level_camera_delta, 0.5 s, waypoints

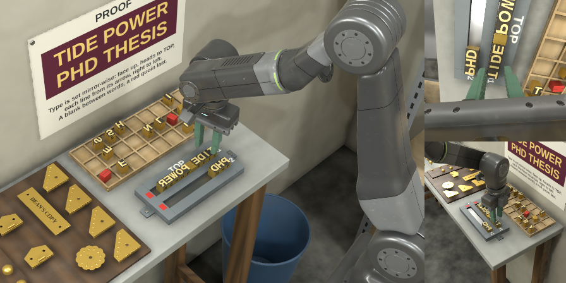R 77 1090 1056, 0 100 0, -87 0 49, 28. Camera 1149, 6 71 70, 100 -8 0

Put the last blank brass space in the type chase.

R458502613500419500500
